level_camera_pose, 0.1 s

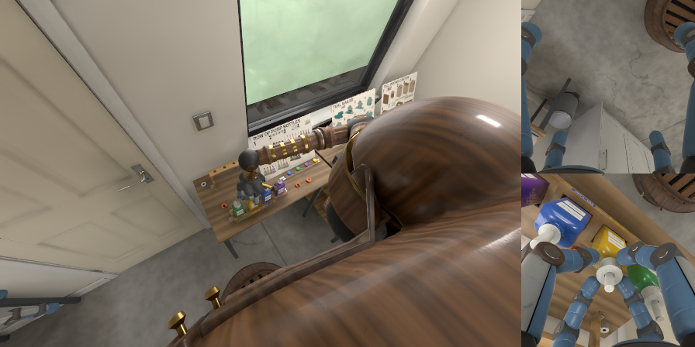R -40 787 410, 1 100 1, -93 1 -37, 38, tips 0 -29 179, 29 0 179, 0 29 179, -29 0 178. L -611 545 -93, 0 100 0, 82 0 57, 195, tips 0 110 179, 110 0 179, 0 -110 179, -110 0 179. Base. Head -35 55. Camera 1739, 0 82 57, 100 0 0
R490697352501600501407501463038t500500500i500500500m500500500r500500500 L347636227500600500582500557195t500500500i500500500m500500500r500500500 B500500500 E500500

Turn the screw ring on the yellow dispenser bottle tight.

R490697352501600500434500425037
